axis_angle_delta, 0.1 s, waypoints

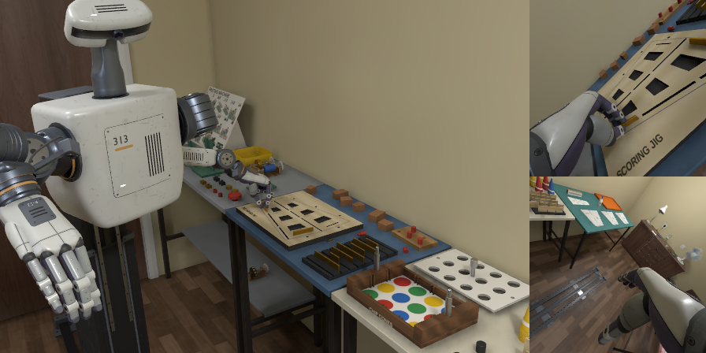R 444 -368 369, 0 0 -100, 100 0 0, 96, tips 15 -12 123, 21 106 124, 4 106 125, -13 107 122, -28 104 102. L -58 616 34, 7 12 -99, -54 -83 -14, 0, tips 15 -39 124, 24 -53 126, 6 -54 126, -10 -43 56, -22 -42 51. Base. Camera 1075 -665 751, -62 71 -34, 76 65 -5

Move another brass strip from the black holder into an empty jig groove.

right position: 0.0 0.0 0.0
left position: 0.1 -0.1 0.0; gripper: 0.6; thumb: 0.0 0.4 0.0; index: 0.0 -0.5 0.0; middle: 0.0 -0.5 0.0; ring: 0.0 0.0 0.0; little: 0.1 0.2 0.2
base: 0.0 0.0 0.0
